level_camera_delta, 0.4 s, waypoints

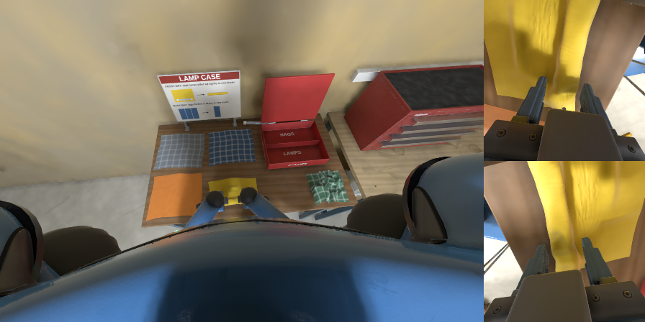R 25 882 213, -2 98 17, -10 -17 98, 52. L -114 882 199, -1 98 18, 10 18 -98, 52. Base. Head -6 63. Camera 920, 0 89 46, 100 0 0

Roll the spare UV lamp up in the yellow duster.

R500515502506500501500 L500514501506500501500 B500500500
